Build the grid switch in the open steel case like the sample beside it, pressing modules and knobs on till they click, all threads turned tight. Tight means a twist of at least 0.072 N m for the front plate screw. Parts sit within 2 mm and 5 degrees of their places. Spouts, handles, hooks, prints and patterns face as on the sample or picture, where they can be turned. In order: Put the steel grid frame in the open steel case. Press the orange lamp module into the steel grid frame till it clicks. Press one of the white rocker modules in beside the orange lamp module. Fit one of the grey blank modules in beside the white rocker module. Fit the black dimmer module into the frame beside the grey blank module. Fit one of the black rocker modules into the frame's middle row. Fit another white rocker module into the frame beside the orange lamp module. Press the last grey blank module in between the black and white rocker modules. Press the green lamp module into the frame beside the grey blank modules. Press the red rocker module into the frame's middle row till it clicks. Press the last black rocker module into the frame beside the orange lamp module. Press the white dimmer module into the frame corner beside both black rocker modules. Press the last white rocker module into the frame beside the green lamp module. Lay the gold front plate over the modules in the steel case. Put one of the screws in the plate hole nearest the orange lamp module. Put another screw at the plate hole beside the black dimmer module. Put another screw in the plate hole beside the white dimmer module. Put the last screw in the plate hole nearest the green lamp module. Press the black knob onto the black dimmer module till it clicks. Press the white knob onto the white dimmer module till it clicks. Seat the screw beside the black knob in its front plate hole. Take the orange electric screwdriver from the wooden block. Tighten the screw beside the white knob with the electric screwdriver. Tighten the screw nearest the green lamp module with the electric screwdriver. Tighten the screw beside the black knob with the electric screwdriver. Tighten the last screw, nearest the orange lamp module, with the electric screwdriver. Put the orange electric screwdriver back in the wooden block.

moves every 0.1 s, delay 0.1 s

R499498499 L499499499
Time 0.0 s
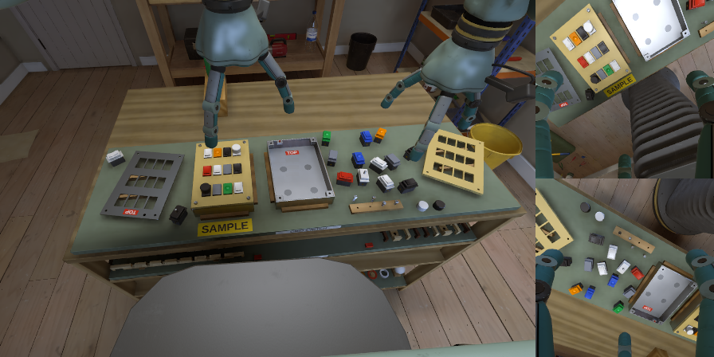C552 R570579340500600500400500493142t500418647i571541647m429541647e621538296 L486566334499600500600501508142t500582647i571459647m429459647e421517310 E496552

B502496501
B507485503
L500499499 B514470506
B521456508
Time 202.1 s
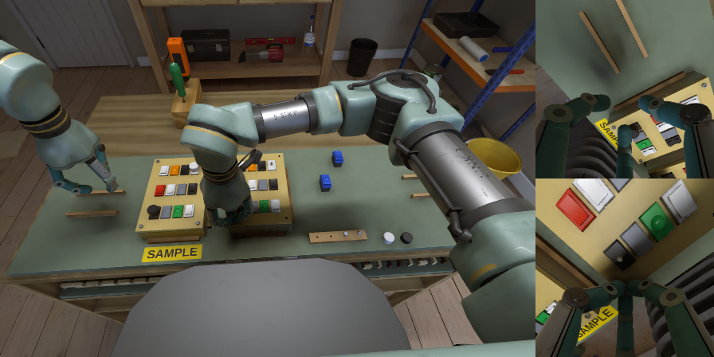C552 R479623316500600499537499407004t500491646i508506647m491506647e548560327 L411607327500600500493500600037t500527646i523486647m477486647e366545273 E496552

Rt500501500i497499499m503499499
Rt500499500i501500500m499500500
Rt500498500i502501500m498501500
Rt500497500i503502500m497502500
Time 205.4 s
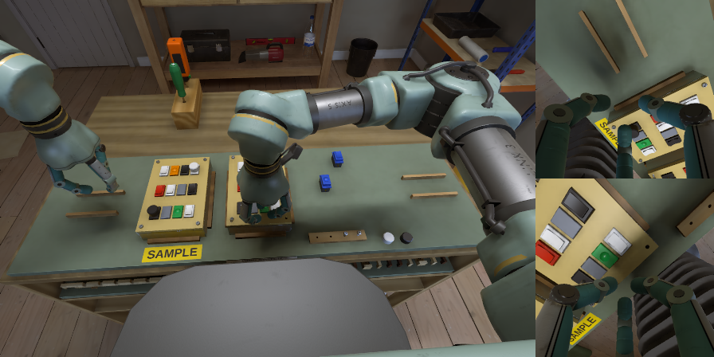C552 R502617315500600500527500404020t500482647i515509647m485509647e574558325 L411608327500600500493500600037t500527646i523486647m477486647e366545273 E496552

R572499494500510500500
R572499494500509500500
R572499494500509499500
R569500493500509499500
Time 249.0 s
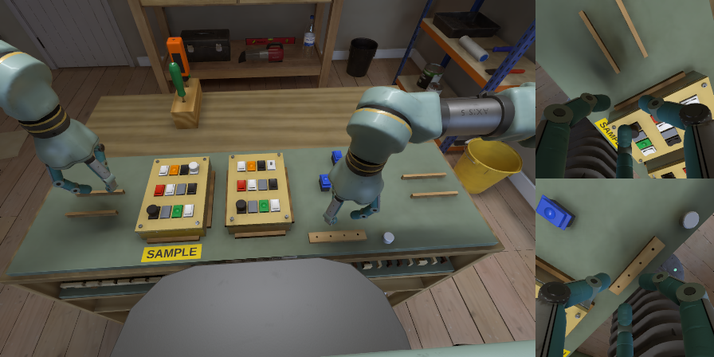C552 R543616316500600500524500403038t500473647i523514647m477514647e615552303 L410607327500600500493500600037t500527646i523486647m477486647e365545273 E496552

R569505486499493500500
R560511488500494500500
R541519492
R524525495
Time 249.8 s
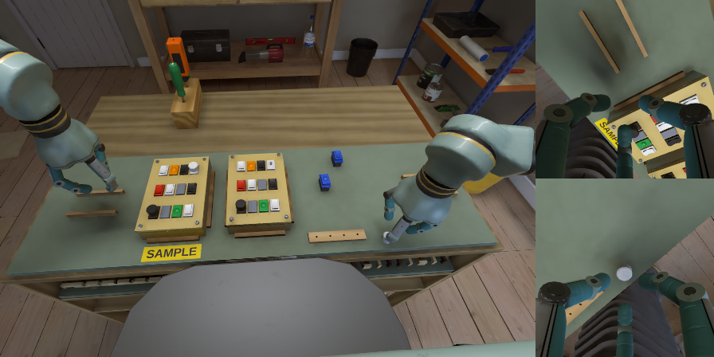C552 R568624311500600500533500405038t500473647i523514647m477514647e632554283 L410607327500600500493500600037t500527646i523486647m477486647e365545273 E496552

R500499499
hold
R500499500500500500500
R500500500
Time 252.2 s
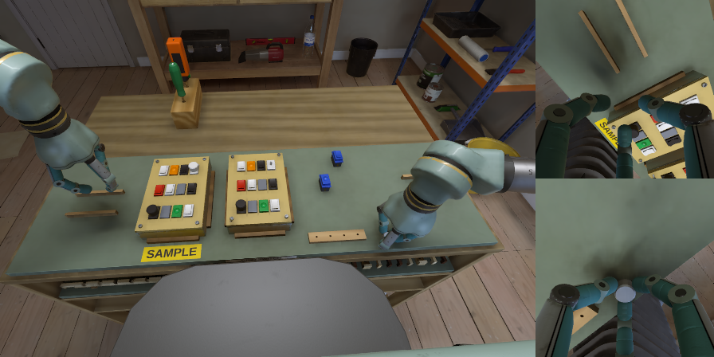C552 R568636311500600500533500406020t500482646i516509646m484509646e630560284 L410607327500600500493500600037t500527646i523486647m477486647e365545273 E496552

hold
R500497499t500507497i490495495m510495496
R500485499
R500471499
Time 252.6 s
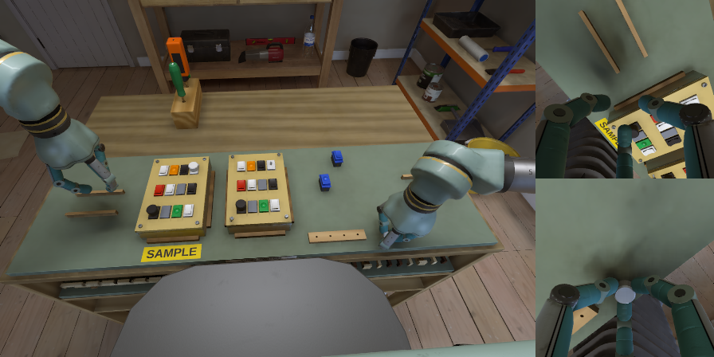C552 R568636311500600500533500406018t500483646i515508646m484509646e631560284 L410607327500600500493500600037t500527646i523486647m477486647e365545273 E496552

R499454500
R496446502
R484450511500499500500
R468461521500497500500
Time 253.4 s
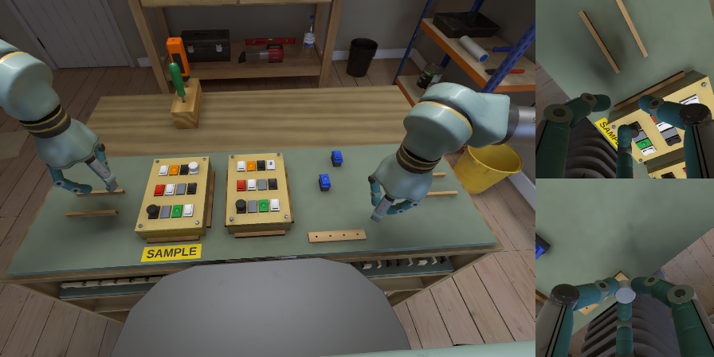C552 R554616321500600500537500407018t500483646i515508646m484509646e618551301 L410607327500600500493500600037t500527646i523486647m477487647e365545273 E496552

R435498543500494500500
R435499543500494500500
R435499543501494500500
R435499544501494500500
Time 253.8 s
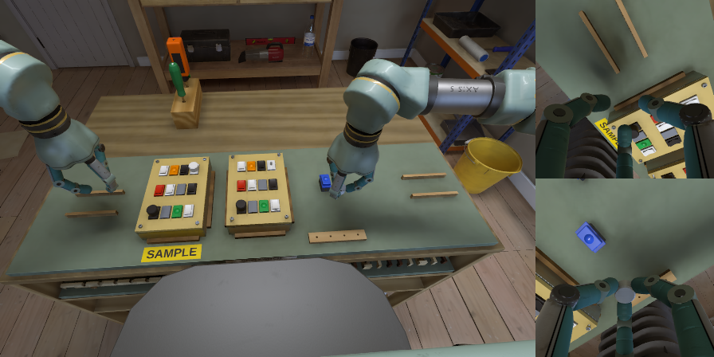C552 R534616334500600499543499410018t500483646i515508646m484509646e598551316 L410607327500600500493500600037t500527646i523486647m477486647e365545273 E496552

R436499544501494500500
R436499543501494501500
R440500540501494501500
R446502536501495501500
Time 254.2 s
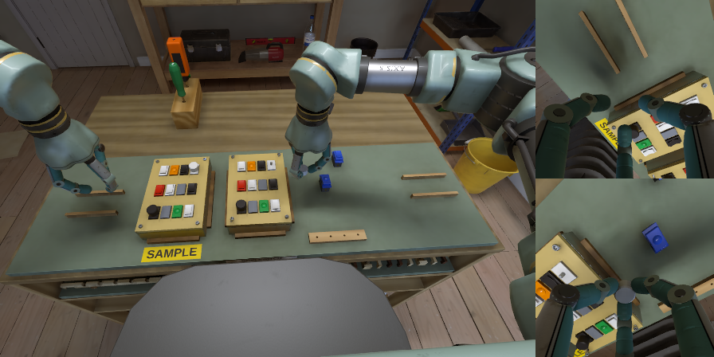C552 R514616348501600499549499413018t500483646i515508646m484509646e578550324 L410607327500600500493500600037t500527646i523486647m477486647e365545272 E496552

R460508527501496500500
R474513518
R488513508
hold
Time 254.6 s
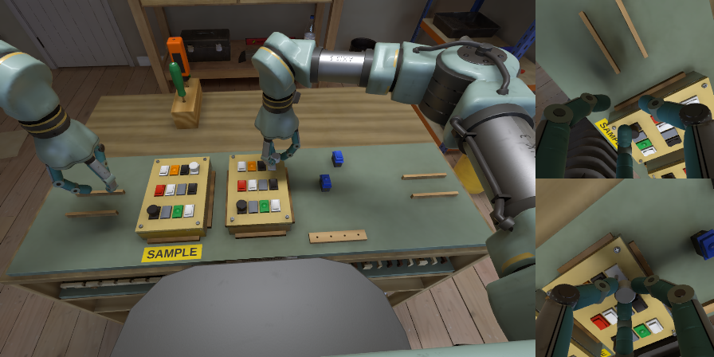C552 R503618356501600499552499415018t500483646i515508646m484509646e566551327 L410607327500600500493500600037t500527646i523486647m477486647e366545272 E496552

hold
hold
R500499499i491495496m511496495
hold
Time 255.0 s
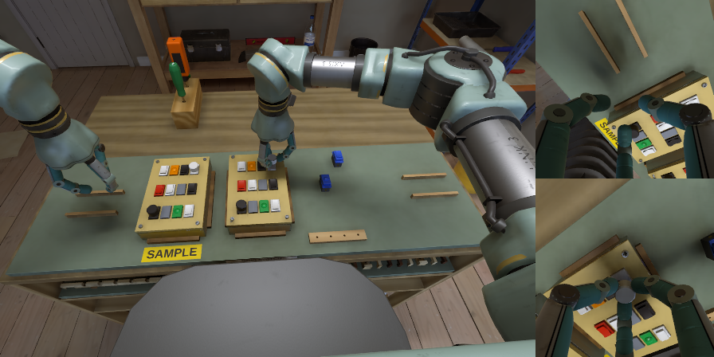C552 R501620357501600500552500415018t500483646i515508646m484509646e564552327 L410607327500600500493500600037t500527646i523486647m477486647e365545272 E496552

hold
R501499500
R500500500
R500503500
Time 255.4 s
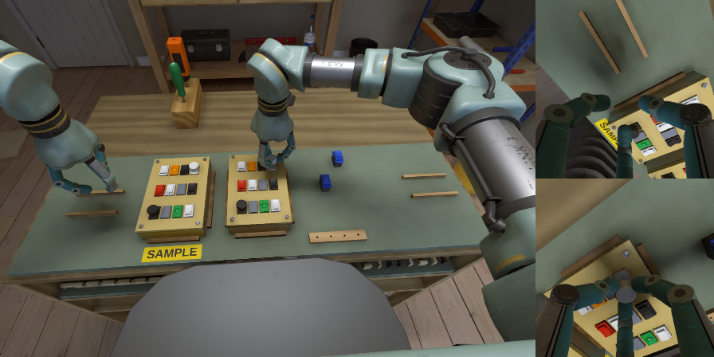C552 R501620357501600500552500415018t500484646i515508646m485509646e564553327 L410607327500600500493500600037t500527646i523486647m477486647e366545272 E496552

R500505500
R501507500
R501507499i490495495m510494495
hold
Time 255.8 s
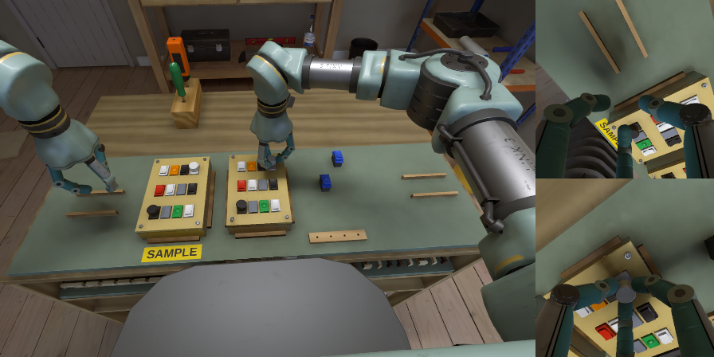C552 R501622357501600500553500415018t500484646i515508646m485509646e564554327 L410607327500600500493500600037t500527646i523486647m477486647e366545272 E496552

hold
R501500499
hold
hold
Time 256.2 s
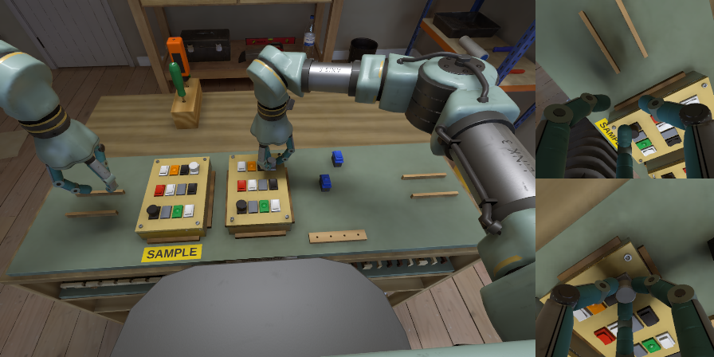C552 R501623357501600500553500415018t500484646i515508646m485509646e564554327 L410607327500600500493500600037t500527646i523486647m477486647e366545273 E496552

R501499499t500503499i495497498m505497498
Rt500501500i499500500m501500500
Rt500499500i501501500m499501500
Rt500497500i502501500m498501500
Rt500496499i503501499m497501499
hold
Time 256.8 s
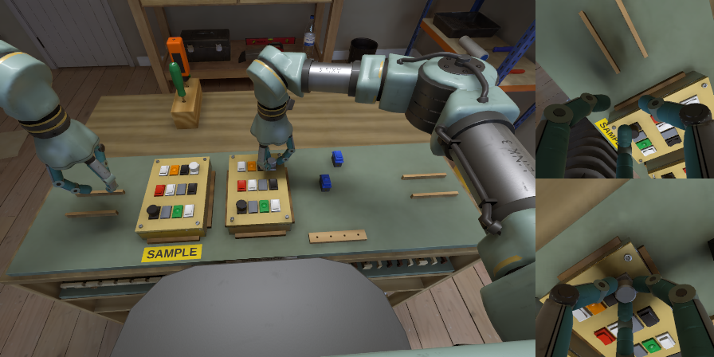C552 R501623357501600500552500415023t500481646i517510647m483510646e564555327 L410607327500600500493500600037t500527646i523486647m477486647e366545272 E496552

Rt500498500i502501500m498501500
R501497499t500498501i501501501
R501493499i501501501m499501501
R501488499
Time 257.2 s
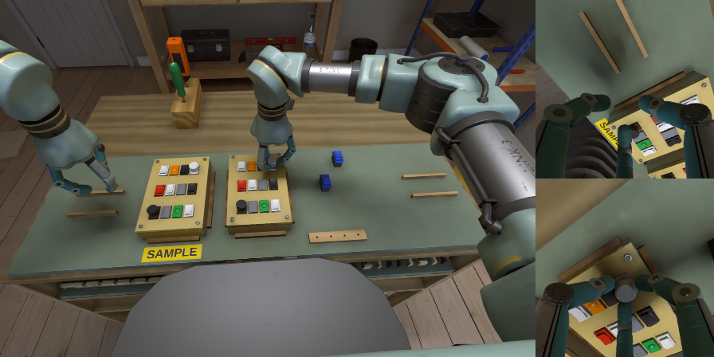C552 R501623357501600500552500415029t500478646i520511647m481511646e564554327 L410607327500600500493500600037t500527646i523486647m477486647e366545272 E496552

R501484499
R501484499t500503500i496498500m503498500
R501487499t500504500i495498500m504497500
R502491499t500504500i495498500m504497500
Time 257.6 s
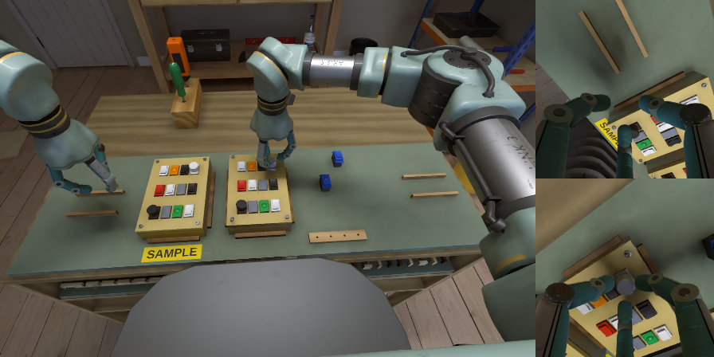C552 R501619357501600500552500415024t500480646i517510647m482510647e564551327 L410607327500600500493500600037t500527646i523486647m477486647e366545273 E496552

R502495498t500504500i495497500m504497500
Rt500504500i495497500m504498500
Rt500504500i495497500m504498500
R502499498t500504500i495497499m505498500
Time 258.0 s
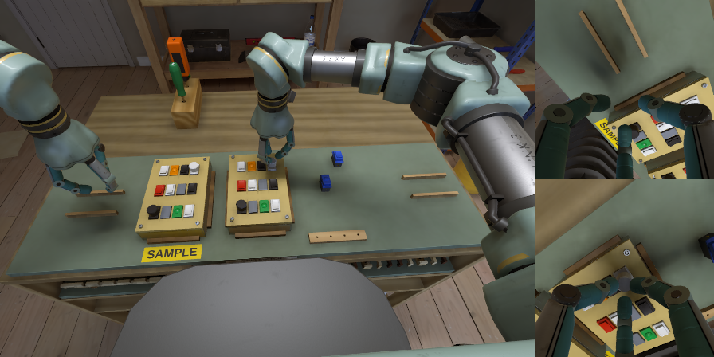C552 R501618357501600500553500415013t500485646i512507647m487507647e564551327 L410607327500600500493500600037t500527646i523486647m477486647e366545272 E496552

R502500498t500504500i495497499m505497500
R502501498t500504500i495497500m505497500
R501504498t500504500i496498500m505497500
R501507499t500504500i496498500m505497500
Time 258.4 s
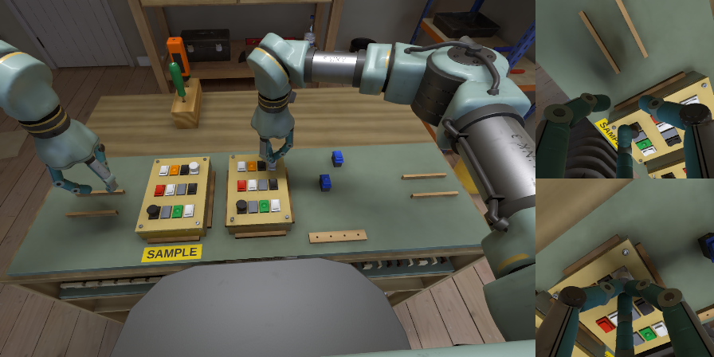C552 R501618357501600500552500415003t500489646i507504647m492505647e565551327 L410607327500600500493500600037t500527646i523486647m477486647e366545273 E496552

R501510499t500504500
R501511499t500505500m504498499
R501513499t500502499i496498498m505497498
R502516499t500504497i492496496m507496496
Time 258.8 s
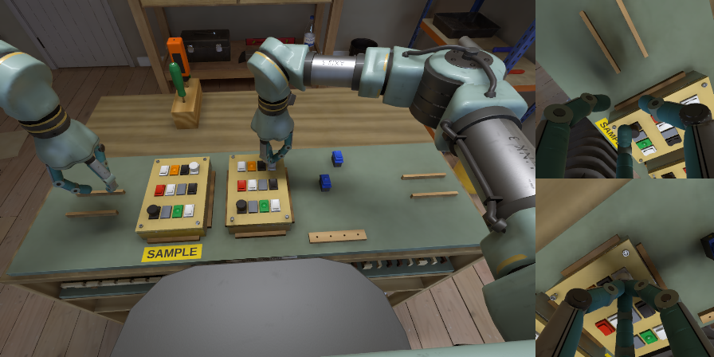C552 R501620357500600500552500415000t500492647i507503648m494504648e564552328 L410607327500600500493500600037t500527646i523486647m477486647e366545273 E496552

R502517500t500506497i491495495m509495495
R502516500t500509496i487493493m513493493
Rt500510495i486493492m514492492
hold
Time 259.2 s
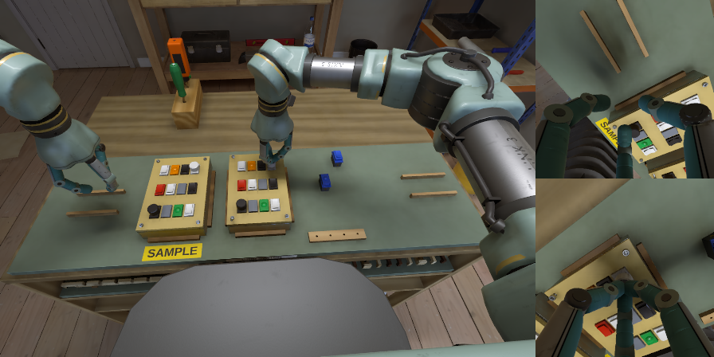C552 R501620358500600500552500415000t500493646i506503647m494503647e564553328 L410607328500600500493500600037t500527646i523486647m477486647e366545274 E496552

hold
R502507500
R502499500t500508496i487493493m513492493
R502492500t500502498i494497496m506496496
R501486498500500500500t500500499i498499498m502499498
R496485488t500489500i510506500m490506500
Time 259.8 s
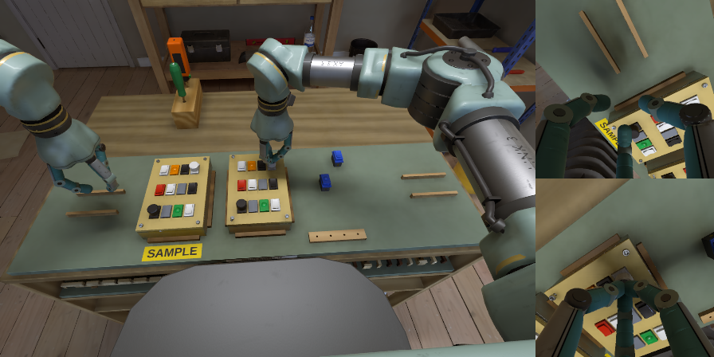C552 R501620357501600500553499415000t500492647i506503647m494503647e564552327 L410607327500600500493500600037t500527646i523486647m477487647e366545273 E496552

R488487473t500488500i512508500m488507500
R478494456
R471498444
R466500437
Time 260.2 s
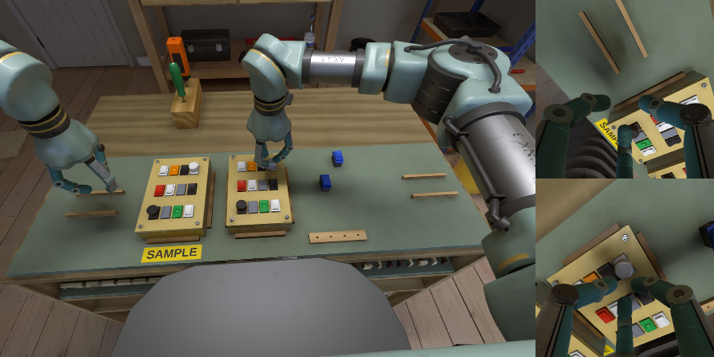C552 R497616349500600500553500415023t500480646i517510647m483509647e563550327 L410607327500600500493500600037t500527646i523486647m477486647e365545272 E496552

R464501433m499501500e474512502 Le502501504
R464500432
R466500435
R471500444
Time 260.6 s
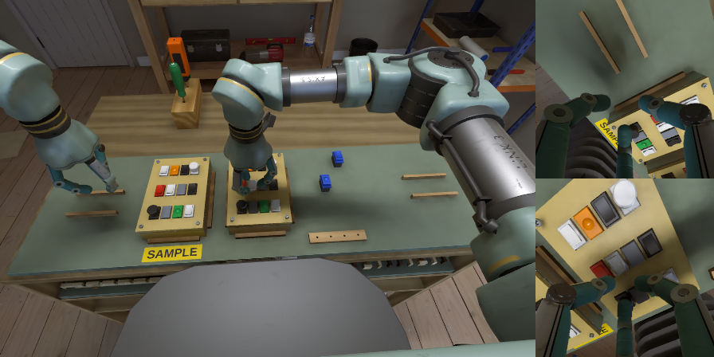C552 R486618330500600500553500415026t500479646i518511647m482510647e555554328 L411608327500600500493500600037t500527646i523486647m477487647e366546273 E496552

R478500456
R486499472
hold
hold
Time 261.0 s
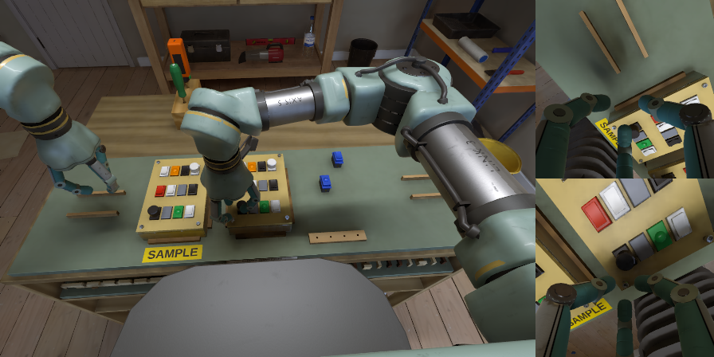C552 R480618317500600500553500415026t500479646i518511647m482511647e549556328 L411608327500600500493500600037t500527646i523486647m477486647e366546273 E496552

hold
hold
R500508498
R500517498
R500522498
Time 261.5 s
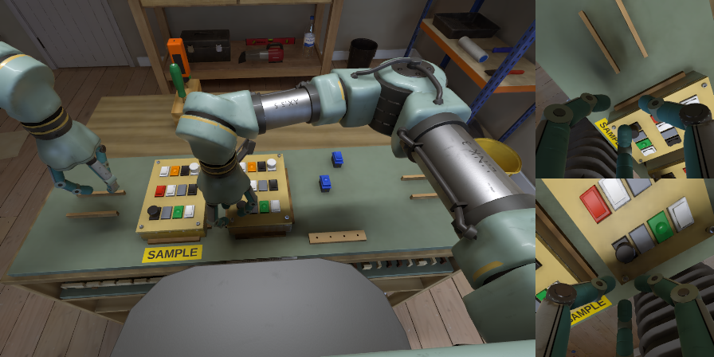C552 R479619316500600500553500415026t500479646i518511647m482511647e548557327 L411608327500600500493500600037t500527646i523486647m477487647e366546273 E496552

R501520499
hold
R501506499
hold
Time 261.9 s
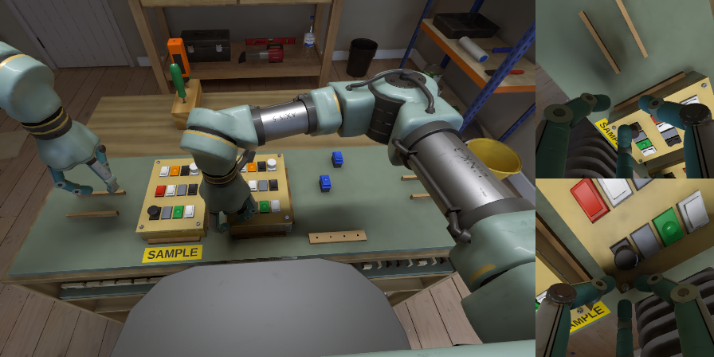C552 R479625316500600500553500415026t500479646i518511647m482511647e548560327 L411608327500600500493500600037t500527646i523486647m477486647e366546273 E496552

Rt500504500i496498500m504498500
R501499499t500505500i495497500m505497500
Rt500505500
Rt500505500i495497500m505497500
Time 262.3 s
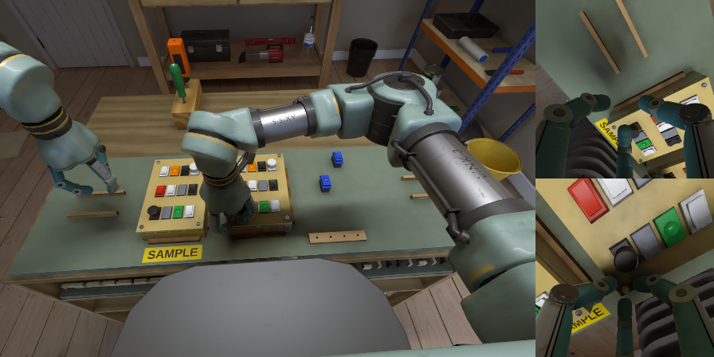C552 R479625316500600500553500415018t500483647i515509647m485509647e548561327 L411608327500600500493500600037t500527646i523486647m477486647e366546273 E496552

Rt500505500i495497500m505497500
Rt500505500i495497500m505497500
Rt500505500i495497500m505497500
Rt500503500m503498500
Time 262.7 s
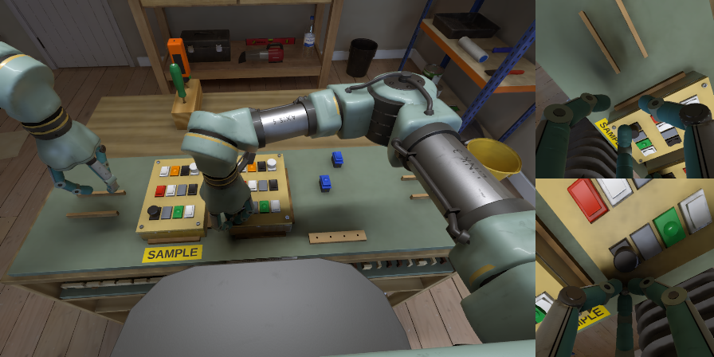C552 R479625316500600500553500415007t500489647i510506647m490506647e548561327 L411608327500600500493500600037t500527646i523486647m477486647e366546273 E496552

Rt500503498i495497497m505497497
Rt500506496i491495494m509495494
Rt500507496i490494493m510494493
Ri491495494m509495494
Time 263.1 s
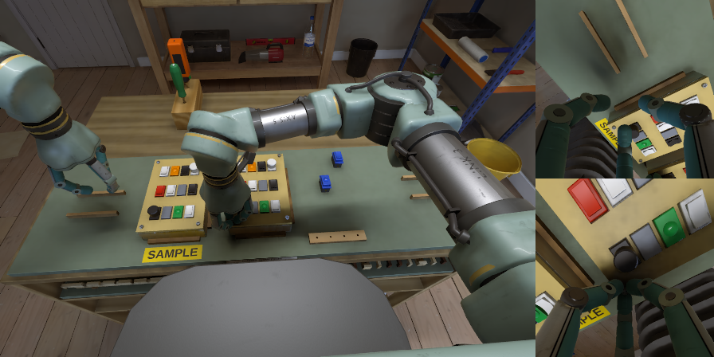C552 R479625316500600500553500415005t500490646i509505647m491505647e548561327 L411608327500600500493500600037t500527646i523486647m477486647e366546273 E496552

Ri492495495m508495495
hold
hold
hold
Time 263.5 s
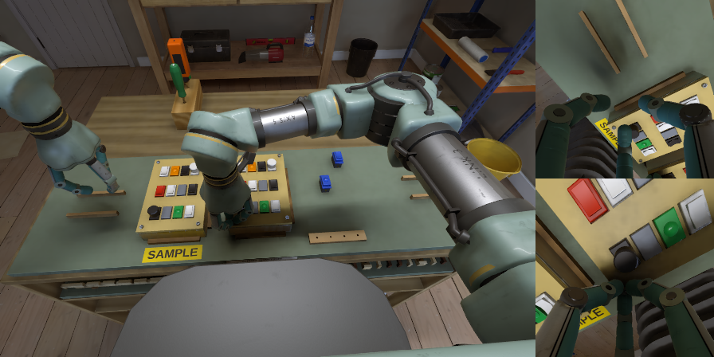C552 R479625316500600500553500415004t500490646i509505646m491505646e548561327 L411608327500600500493500600037t500527646i523486647m477487647e366546273 E496552

hold
R501498499
R501497500
R501496500
hold
R501499499
R501501499
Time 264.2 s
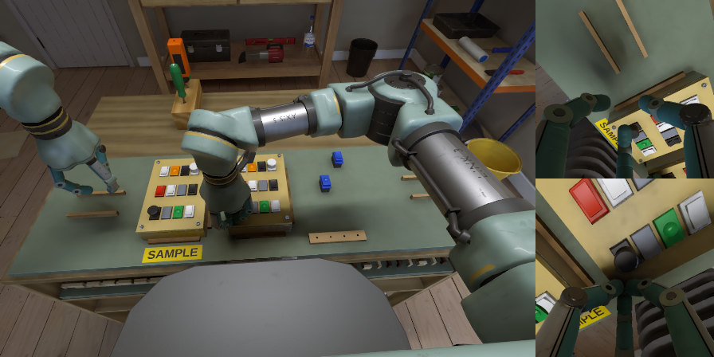C552 R479625316500600500553500415004t500490646i509505646m491505646e548560327 L411608327500600500493500600037t500527646i523486647m477486647e366546273 E496552

R501502499
R501502499t500505497i494496497m506497497
Rt500502499i498499499m502499499
Rt500499500i501500500m499500500
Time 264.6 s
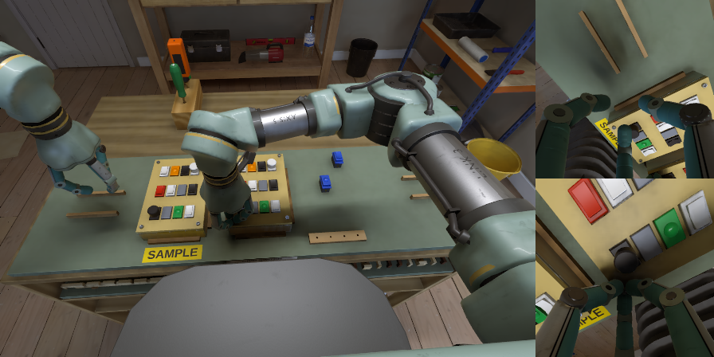C552 R479625316500600500553500415004t500489646i509505646m491505646e548561327 L411608327500600500493500600037t500527646i523486647m477486647e366546273 E496552

R501500499t500498500i502501500m498501500
Rt500497500i503502500m497502500
Rt500496500i504502500m496502500
Rt500491500i508505500m492505500
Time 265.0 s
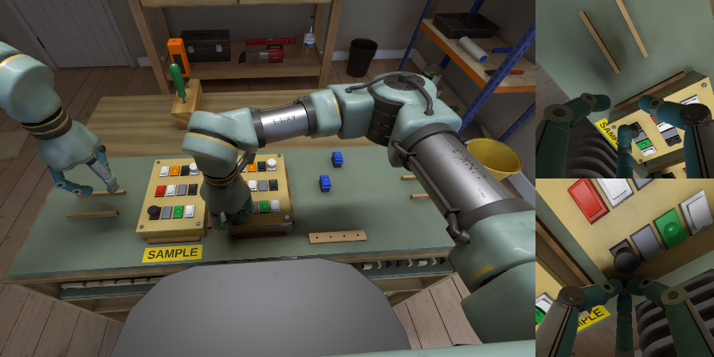C552 R479625316500600500553500415008t500488646i510506646m490506646e548561327 L411608327500600500493500600037t500527646i523486647m477486647e366546273 E496552

Rt500490500i508505500m492505500
Rt500491501i508505501m492505501
Rm496502501
Rt500498501i502501501m500500501
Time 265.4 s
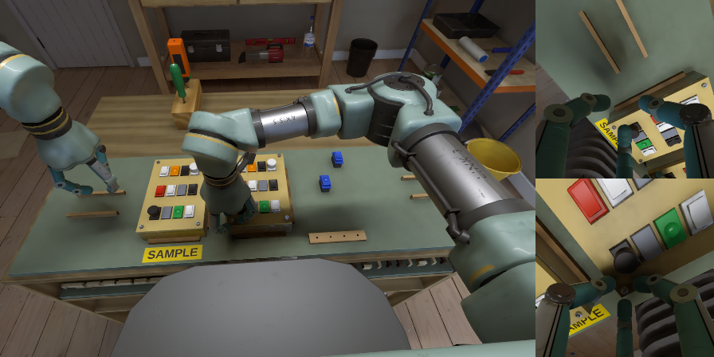C552 R479626316500600500553500415027t500478646i518510646m481511646e548561327 L411608327500600500493500600037t500527646i523486647m477486647e366546273 E496552

Rt500502499i497498499m505497498
Rt500506498i492495497m509495496
Rt500507498i491495497m509495496
Ri493496497
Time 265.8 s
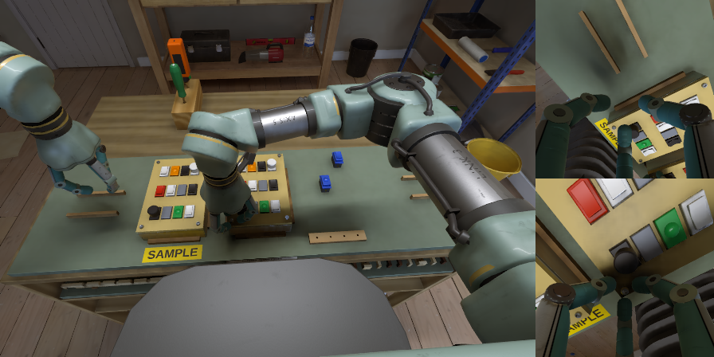C552 R479626316500600500553500415015t500483645i513507644m488507644e548561327 L411608327500600500493500600037t500527646i523486647m477486647e366546273 E496552

R501497499t500503499
R501494498t500496502i507504503m493504503
R501488499m492505504
R501483499t500496502m494504503
